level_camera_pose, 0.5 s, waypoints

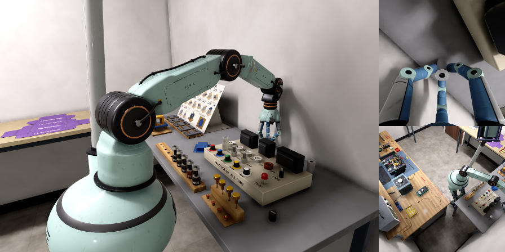R 355 436 1001, 1 100 -1, -73 1 68, 21, tips 0 -19 146, 17 9 146, -15 9 146. Base. Camera 493, -2 33 94, 100 5 0
R589609500501600499427501568021t500500500i500500500m500500500 B500500500

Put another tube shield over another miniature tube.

R583586495501600499427501568007t500515493i481490489m519489488
